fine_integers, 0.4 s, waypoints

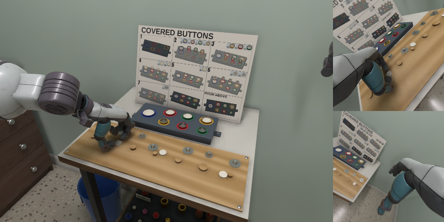R 663 -413 325, 0 0 -100, 100 0 0, 119, tips 21 -14 152, 30 130 154, 6 130 155. L 744 76 2, 1 -1 -100, -92 38 -1, 11, tips 24 -35 134, 26 -80 135, 9 -54 93. Camera 283 -259 486, 78 28 -55, 33 -94 -1
66319,-41293,32508,22219,22207,5,11900,2126,-1355,15192,2996,12956,15361,573,13024,15452,74392,7559,152,-17440,26051,-204,1119,2438,-3545,13358,2632,-7970,13507,885,-5439,9281

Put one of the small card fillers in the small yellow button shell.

66280,-41304,32532,22219,22207,3,11900,2124,-1353,15192,2996,12954,15362,572,13023,15453,74389,7551,-48,-17451,26058,-247,402,2432,-3917,13311,2740,-7150,13512,888,-5446,9200
